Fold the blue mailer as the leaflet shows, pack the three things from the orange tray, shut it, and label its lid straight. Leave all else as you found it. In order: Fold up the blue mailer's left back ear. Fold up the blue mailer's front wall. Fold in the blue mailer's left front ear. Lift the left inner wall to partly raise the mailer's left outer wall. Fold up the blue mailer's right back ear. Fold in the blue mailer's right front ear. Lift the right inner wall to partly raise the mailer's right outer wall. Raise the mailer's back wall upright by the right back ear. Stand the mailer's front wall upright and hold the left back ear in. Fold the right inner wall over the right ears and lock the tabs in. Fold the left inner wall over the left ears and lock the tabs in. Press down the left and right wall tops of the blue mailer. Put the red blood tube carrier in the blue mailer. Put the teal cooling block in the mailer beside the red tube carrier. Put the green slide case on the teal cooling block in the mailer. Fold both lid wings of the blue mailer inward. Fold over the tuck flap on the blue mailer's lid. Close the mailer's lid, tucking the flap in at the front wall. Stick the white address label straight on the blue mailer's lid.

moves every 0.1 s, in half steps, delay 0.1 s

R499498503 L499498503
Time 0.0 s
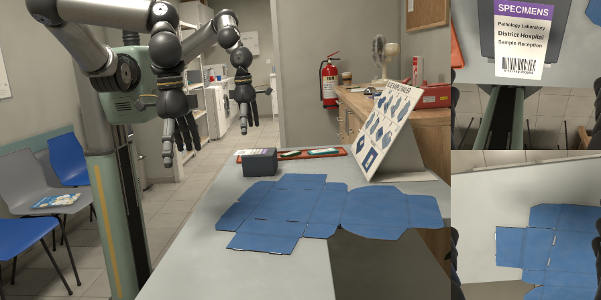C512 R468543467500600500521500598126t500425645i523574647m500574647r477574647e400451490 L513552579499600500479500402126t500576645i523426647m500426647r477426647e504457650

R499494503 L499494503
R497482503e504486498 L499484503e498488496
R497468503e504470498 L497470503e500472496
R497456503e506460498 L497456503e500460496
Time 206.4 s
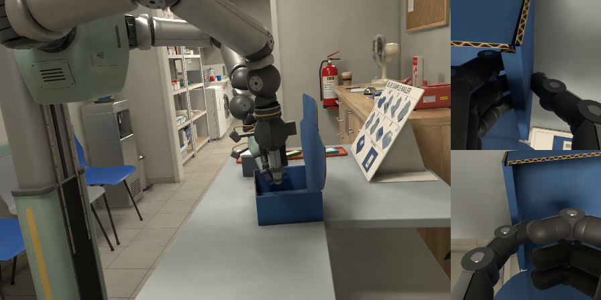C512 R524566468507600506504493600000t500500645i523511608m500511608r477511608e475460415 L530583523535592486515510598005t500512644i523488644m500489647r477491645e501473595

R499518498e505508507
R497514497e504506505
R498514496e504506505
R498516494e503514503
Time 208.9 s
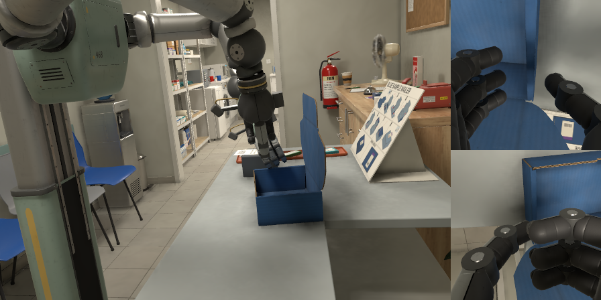C512 R517546456510597520502480598000t500500645i523511608m500511608r477511608e459450395 L529567522533593486513510599037t500528645i523470646m500473647r477474647e501462597

L476426489508490534500i500502500e504454472
L483450490506492524500
L492482497
hold
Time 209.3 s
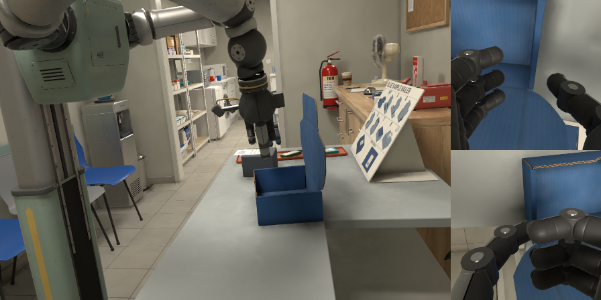C512 R517546456509598520502480598000t500500645i523511608m500511608r477511608e459450395 L525553521515599492506507600040t500529645i523471646m500472647r477473647e501453593

hold
hold
hold
L496498502
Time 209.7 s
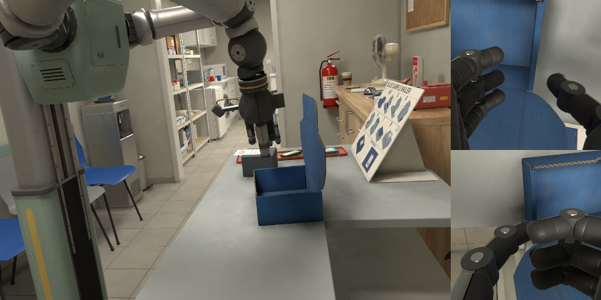C512 R517546457509598520502480598000t500500645i523511608m500511608r477511608e459450395 L525553521514599493505507600040t500529645i523472646m500472647r477473647e501453592

L494498502
hold
hold
hold
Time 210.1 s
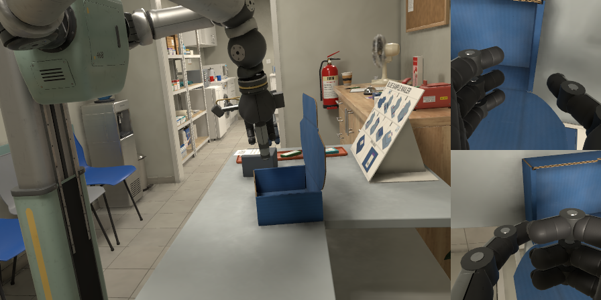C512 R517546456509598520502480598000t500500645i523511608m500511608r477511608e459450395 L525553521514599493506507600040t500529645i523472646m500472647r477473647e501453593

Rt500496502i500501504m500501504r500501504
Rt500478507i500509521m500509521r500510521
Rt500453507i500533537m500533537r500534537
Rt500441502i500550533m500549533r500550533
Rt500445495i500552516m500552516r500552516
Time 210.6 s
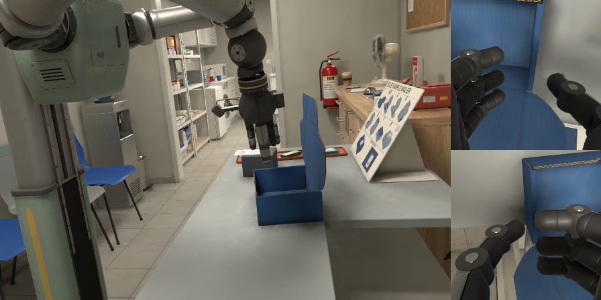C512 R517546456509598520502480598022t500482651i523521631m500522631r477522631e459450395 L525553521514599493505507600040t500529645i523472646m500472647r477473647e501453593

Rt500461492
Ri500515498
Rm500505499r500505499
Rt500496498
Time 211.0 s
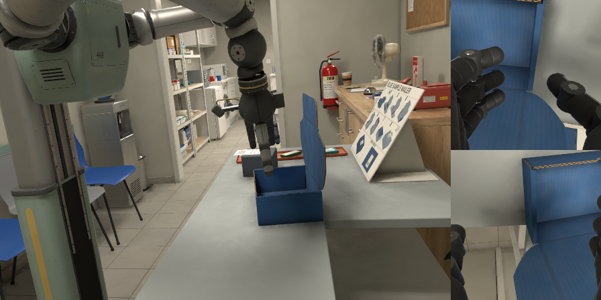C512 R517546456509598520502480598126t500428647i523572647m500572647r477572647e459450395 L525553521514599493505507600040t500529645i523472646m500472647r477473647e501453593

R490498491502500499500 L490500528501500502500t500504500i500497500m500496500r500496500
R478496473 L478500577502504504500t500507500i500493500m500493500r500492500
R470494460 L469500613502506506500t500510500i500490500m500490500r500490500
R467492458502500499500 L465500623502504506500t500510500i500491500m500491500r500491500
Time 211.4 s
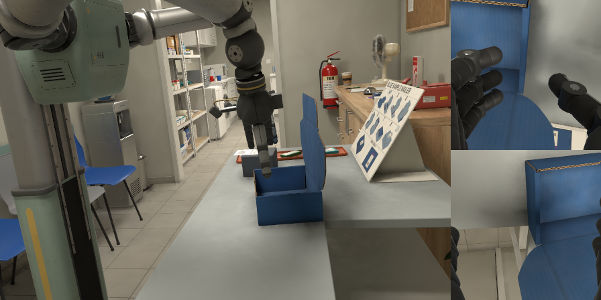C512 R515546453510597521502479598126t500425645i523573647m500574646r477574647e456450392 L523553528512599493507506600045t500532645i523469646m500469647r477469647e499453600

R467494458 L465502619504504505500r500494500e454498591
R466496456 L463506613504506505500e448498587
R467496453501500502500 L462510610504506505500e443506585
R469494452503500501500 L458512607504504505500e440512575
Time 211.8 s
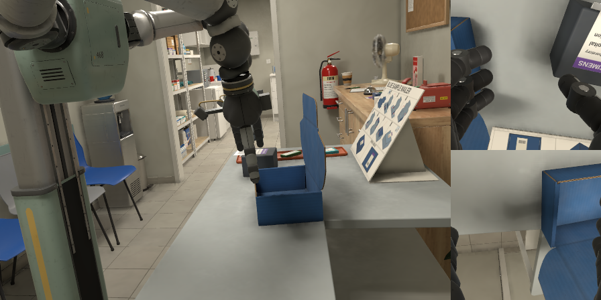C512 R508545444510597522502478597126t500425645i523573647m500574646r477574647e446451385 L515554554508599495510504599062t500541645i523461646m500461647r477461647e488453622

R468494455 L455516604505502507500
R466496456 L455518599502504506500
R468496455503500501500 L454520596502504504500
R468494455 L453520594503504503500
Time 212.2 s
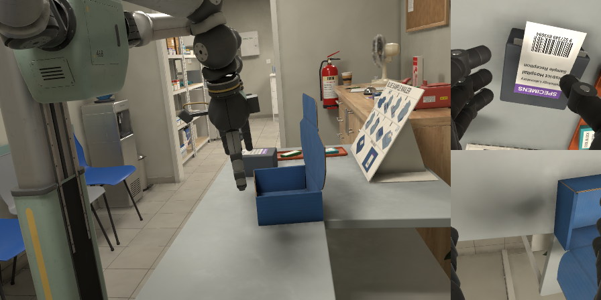C512 R501544434510597523501476597126t500425645i523573647m500574646r477574647e435452379 L506557577505600497513503599064t500542645i523461646m500460647r477461647e473456639

R468494455 L450522593504504505500
R468494455502500499500 L450524593504502505500
R468496455 L452524592503502503500
R468496455 L451522590503504503500
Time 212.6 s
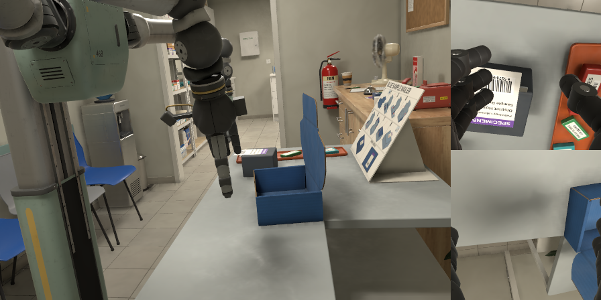C512 R495543424510596525502475597126t500425645i523573647m500574646r477574647e424454374 L496563597502600498516501599064t500542645i523461646m500460647r477461647e454462652

R474496465 L459518572
R487496484501500502500 L480508535501500502500
L497500508501500502500
hold
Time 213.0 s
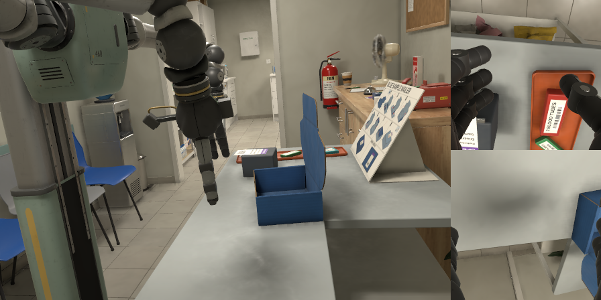C512 R490543417510596526502474596126t500425645i523573647m500574646r477574647e417455372 L488566612500600499517501598064t500542645i523461646m500460647r477461647e439466657

hold
L497498499
R494498500
R493498499
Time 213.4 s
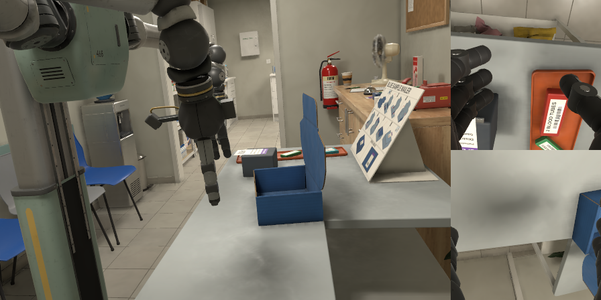C512 R490543417509596526502474596126t500425645i523573647m500574646r477574647e417455372 L489566611500600500518501598064t500542645i523461646m500460647r477461647e440465657

L497498499
L499498498
hold
R498498501
